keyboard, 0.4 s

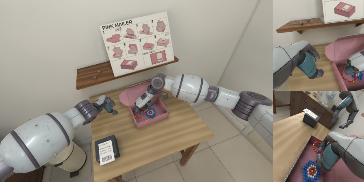R -23 707 488, 0 100 0, -95 0 -30, 0, tips 24 44 132, 27 70 135, 8 55 79. L -206 602 455, 39 90 19, 43 0 -90, 46, tips 22 -24 153, 30 -91 155, 6 -91 154. Base. Camera 1551, -8 71 70, 99 11 0

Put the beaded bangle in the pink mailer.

R> f47 s1
